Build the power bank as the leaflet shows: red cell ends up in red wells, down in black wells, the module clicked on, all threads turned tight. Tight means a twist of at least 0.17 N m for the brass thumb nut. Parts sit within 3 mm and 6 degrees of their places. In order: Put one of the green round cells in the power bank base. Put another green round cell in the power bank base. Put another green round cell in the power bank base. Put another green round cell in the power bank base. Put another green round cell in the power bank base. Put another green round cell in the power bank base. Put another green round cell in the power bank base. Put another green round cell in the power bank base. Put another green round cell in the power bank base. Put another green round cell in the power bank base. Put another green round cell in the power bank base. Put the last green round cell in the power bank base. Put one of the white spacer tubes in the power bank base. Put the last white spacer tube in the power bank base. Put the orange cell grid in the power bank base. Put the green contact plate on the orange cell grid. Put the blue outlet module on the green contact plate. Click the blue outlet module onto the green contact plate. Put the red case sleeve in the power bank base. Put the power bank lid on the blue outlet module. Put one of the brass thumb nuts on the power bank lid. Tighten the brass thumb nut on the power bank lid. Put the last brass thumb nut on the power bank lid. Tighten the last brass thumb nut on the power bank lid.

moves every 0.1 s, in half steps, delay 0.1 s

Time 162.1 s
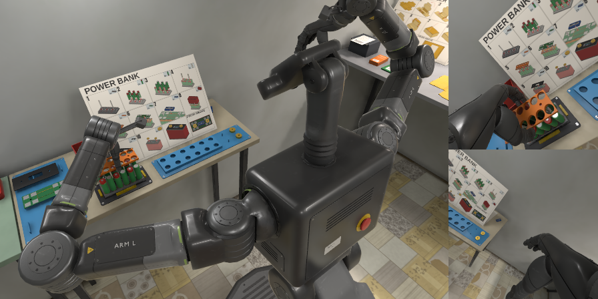C543 R565605470500600500444500583096t515488623i521606624m504606625r487607622l472604602e638606460 L411661416498600502555503417053t515488625i524420625m506420626r490459562l478460556e419630318

hold
hold
hold
L500498497
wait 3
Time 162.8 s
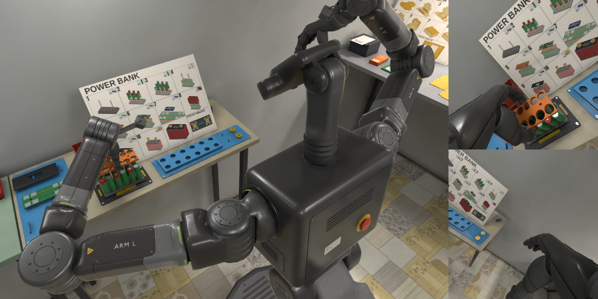C543 R565605470500600500444500583096t515488623i521606624m504606625r487607622l472604602e638606460 L411661416498600502555503417053t515488625i524420625m506420626r490459562l478460556e419630317

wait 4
L503498500499500502500
L503502500
L503504500
L501506498t501496500m500502499r500500499
hold
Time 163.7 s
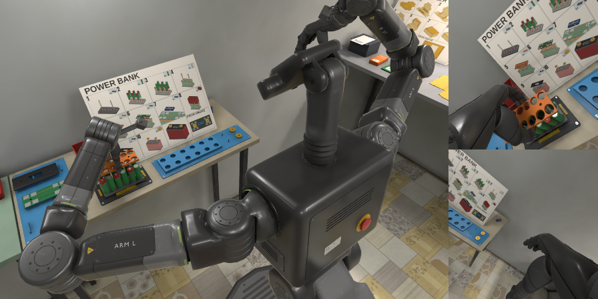C543 R565605470500600500444500583096t515488623i521606624m504606625r487607622l472604602e638606460 L411662416498600502555503417053t515488625i524420625m506420626r490459562l478460556e419631318

hold
hold
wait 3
L501500498499502502500
L501502498
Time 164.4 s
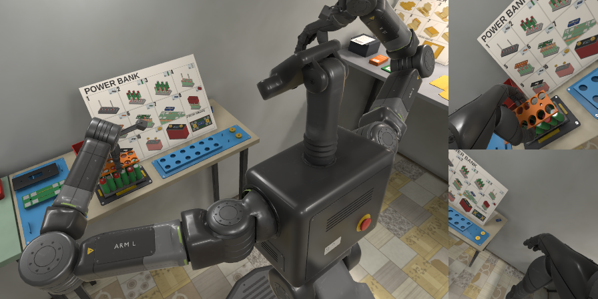C543 R565605470500600500444500583096t515488623i521606624m504606625r487607622l472604602e638606460 L411663416497600502555503417053t516488625i524420625m506420625r490459561l478460556e419631318

L501506498500502500500
L501510498
L501512498
L501510498
